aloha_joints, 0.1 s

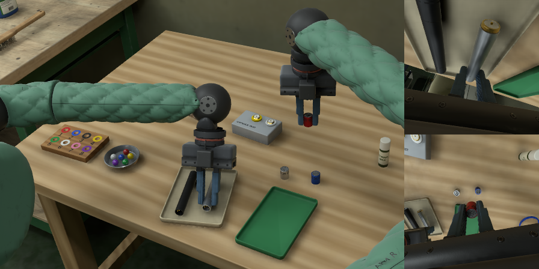R joints 98 23 -93 84 97 -91 -144, 864 0 164, 0 0 -100, 42 -91 0, 19. L joints 82 45 -88 106 112 -91 -97, 662 136 33, -46 -19 -87, 37 -93 1, 19. Torso joints 529. Camera -45 -472 900, 61 52 -60, 58 -81 -11
[1.425, 0.778, -1.529, 1.855, 1.962, -1.595, -1.691, 0.17, 1.709, 0.403, -1.619, 1.470, 1.687, -1.583, -2.507, 0.18, 0.529]

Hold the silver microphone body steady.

[1.476, 0.781, -1.528, 1.880, 1.952, -1.602, -1.661, 0.00, 1.714, 0.399, -1.615, 1.483, 1.692, -1.589, -2.517, 0.12, 0.529]
